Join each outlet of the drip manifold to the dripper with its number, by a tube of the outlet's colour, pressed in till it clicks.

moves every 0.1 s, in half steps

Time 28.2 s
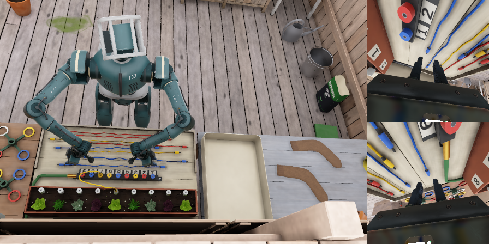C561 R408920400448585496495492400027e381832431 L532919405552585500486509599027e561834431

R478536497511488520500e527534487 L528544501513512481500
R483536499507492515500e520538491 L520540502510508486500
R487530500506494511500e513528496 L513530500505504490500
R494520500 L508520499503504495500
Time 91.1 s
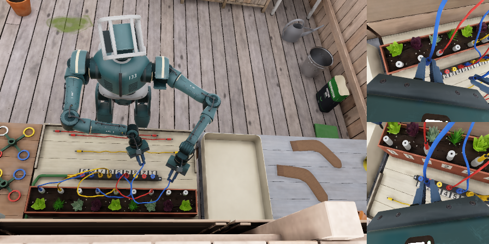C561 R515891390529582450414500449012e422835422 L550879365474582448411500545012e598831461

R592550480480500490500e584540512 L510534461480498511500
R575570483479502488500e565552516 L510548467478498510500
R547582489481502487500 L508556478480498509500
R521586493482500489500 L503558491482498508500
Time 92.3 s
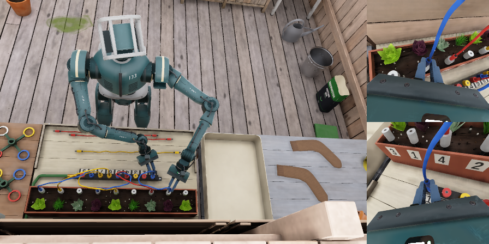C561 R530919387538565434414500450012e438856428 L552898359467565431410500544012e598842463

hold
hold
hold
hold
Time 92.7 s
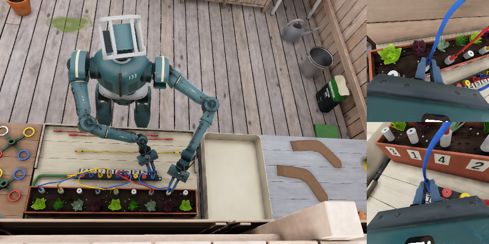C561 R530919387538565434414500450012e438857428 L552898359467565431410500544012e598842463

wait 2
R497506499499500498500 L500504500496500501500
R497510497497500497500 L498510501494500502500
R497512497497500497500 L499512503494500502500
R499510498497500497500 L501510502496500501500
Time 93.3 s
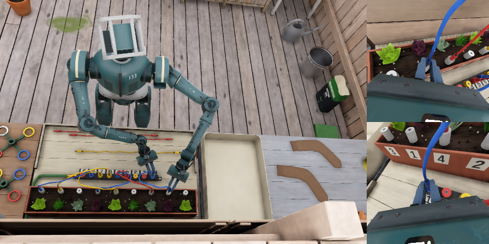C561 R529920386539563433414500450012e437858429 L552899359466562430410501544012e599843464

R499508498 L501510502
R500508500 L500510500
R500510500 L499510498
R501512502 L500512500
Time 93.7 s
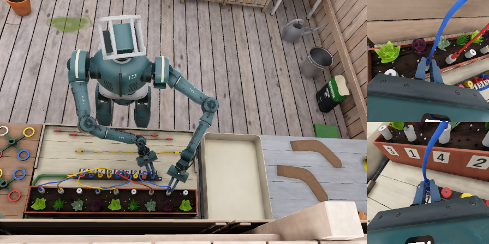C561 R529922386540562433414501450012e437860429 L552902359466562429410501544012e598844464

R500518500 L500518500
R500524500 L500524500
R500534500 L500536500
R500544500 L502548499
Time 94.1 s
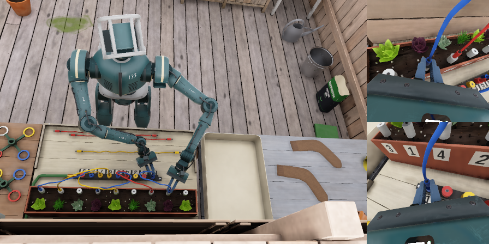C561 R529925386540561432414501450012e438862431 L552904359465560428410501544012e598846463

R500550500 L502552499
R500548500e509512508 L503556501
R498536501 L503542501
R498518501 L503522503
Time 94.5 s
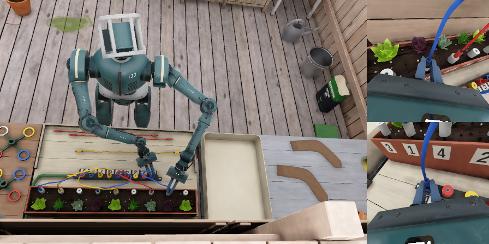C561 R529927386541559430414500450012e439864431 L552906359465558426410501544012e597847463

R498506501 L503508503
R498494501 L503498503
R498492501 L503494503
hold
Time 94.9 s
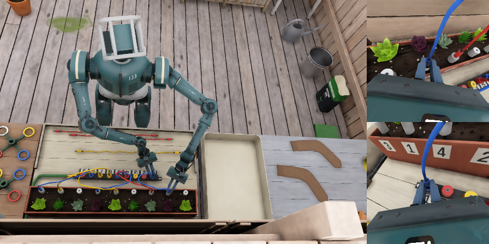C561 R529927386540563433414501450012e438862430 L552906359465561429410501544012e598846463

hold
hold
hold
hold
